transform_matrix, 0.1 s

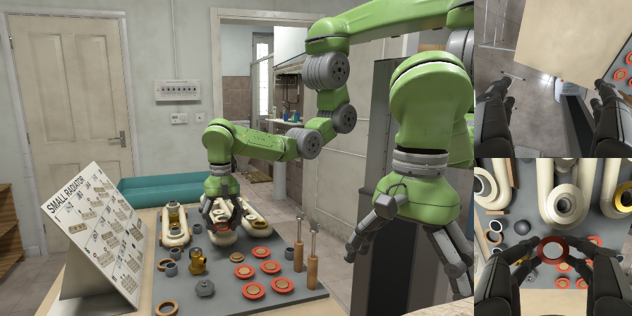R 476 -218 109, 1 0 -100, -95 31 0, 38, tips 19 -27 146, 18 26 146, -18 27 147, -18 -27 146. L 460 253 211, 0 0 -100, 0 -100 0, 126, tips 18 74 147, 18 -74 147, -18 -74 147, -18 74 147. Base. Camera 849 405 458, -55 -81 -21, -82 57 -2
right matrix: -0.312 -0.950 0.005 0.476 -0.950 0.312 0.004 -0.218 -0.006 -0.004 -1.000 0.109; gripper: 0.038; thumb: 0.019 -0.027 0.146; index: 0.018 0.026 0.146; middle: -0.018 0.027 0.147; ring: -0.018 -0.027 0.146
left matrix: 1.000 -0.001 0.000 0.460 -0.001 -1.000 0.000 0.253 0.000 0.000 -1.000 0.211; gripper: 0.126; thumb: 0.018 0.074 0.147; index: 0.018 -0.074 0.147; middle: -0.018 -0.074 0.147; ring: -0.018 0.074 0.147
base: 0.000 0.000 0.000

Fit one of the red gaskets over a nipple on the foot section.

right matrix: -0.312 -0.950 0.001 0.506 -0.950 0.312 0.002 -0.268 -0.002 0.000 -1.000 0.127; gripper: 0.022; thumb: 0.019 -0.018 0.144; index: 0.018 0.016 0.143; middle: -0.018 0.013 0.143; ring: -0.018 -0.014 0.143
left matrix: 1.000 -0.001 0.000 0.460 -0.001 -1.000 0.001 0.253 0.000 -0.001 -1.000 0.211
